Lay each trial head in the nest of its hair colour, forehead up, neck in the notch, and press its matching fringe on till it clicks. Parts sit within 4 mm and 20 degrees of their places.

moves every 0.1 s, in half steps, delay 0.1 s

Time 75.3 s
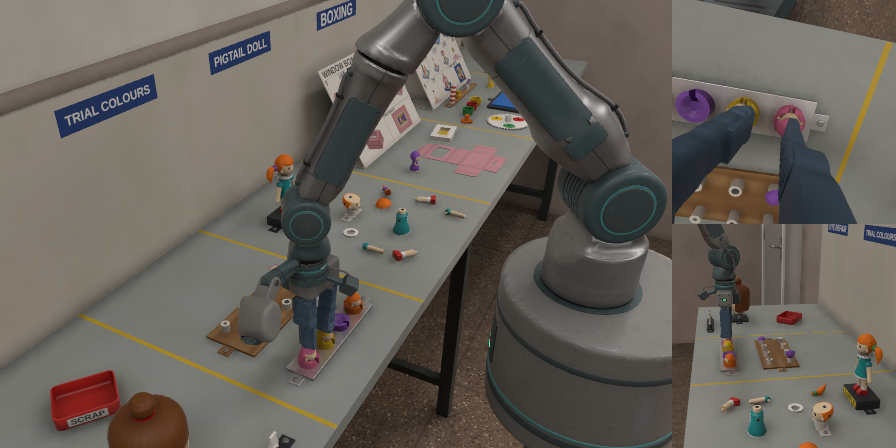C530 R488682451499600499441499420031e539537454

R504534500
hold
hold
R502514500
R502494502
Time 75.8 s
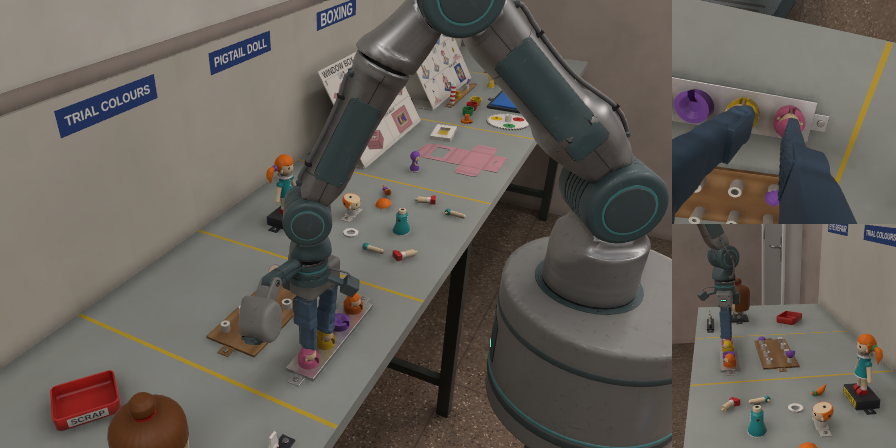C530 R488683451499600499441499420031e538538454

R496472516506510496500
R489454532510522496500
R480454553518542495500
R470466571524558493503
R463480583530568495500
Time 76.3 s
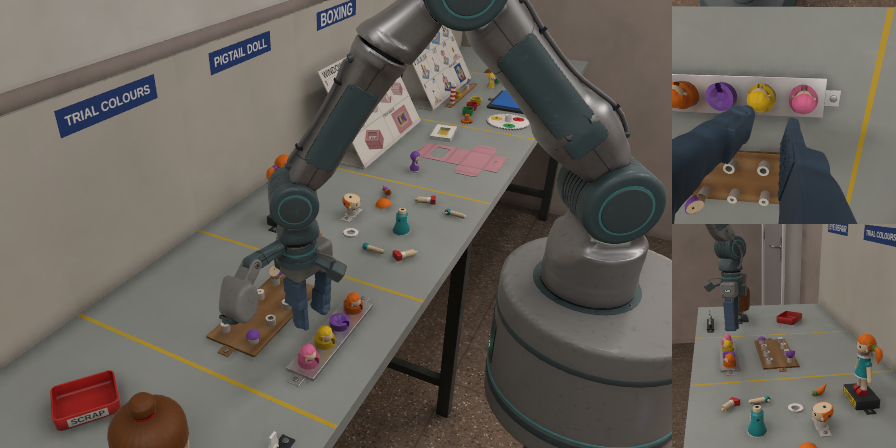C530 R484675459504600508425508434031e541536456

R461488589534570499504
R463494593538570503500
R463496593540570505500
R465500593540568509500
R465504593542566513500
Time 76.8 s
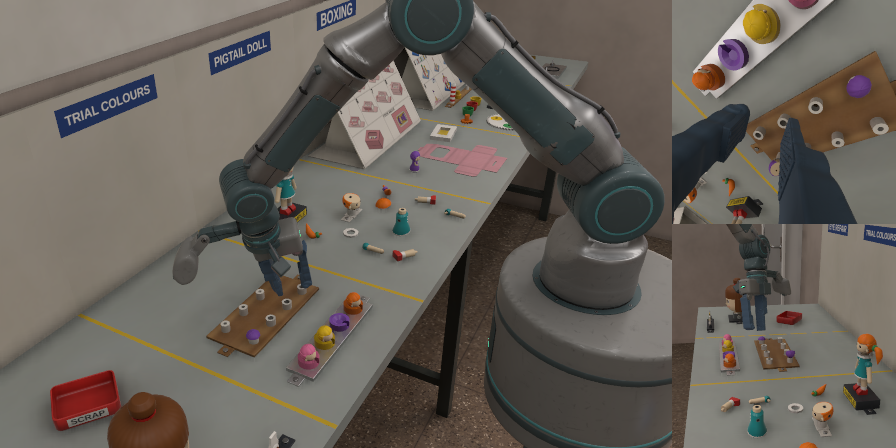C530 R473673482516593532402518495036e532544459

R467506591546564515500
R469508587545562517500
R474512579541552519500
R478516567533538517500
R485520548522522511500
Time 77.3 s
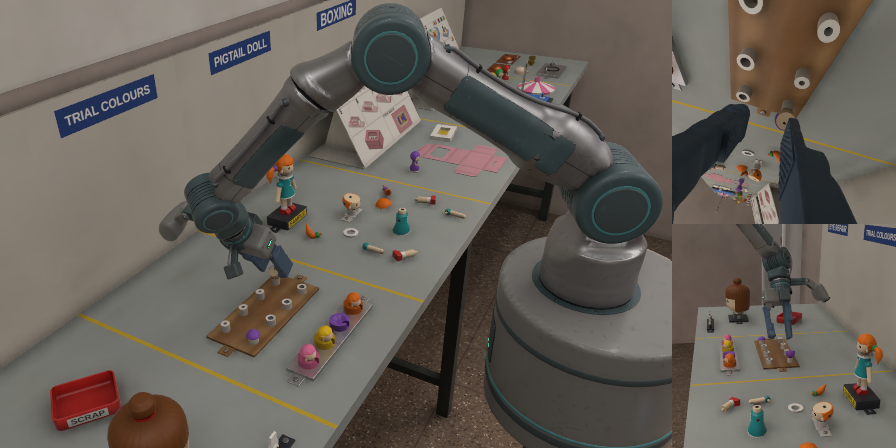C530 R465676504526581552413496549036e521559464

R489522530
R496514516
hold
hold
hold
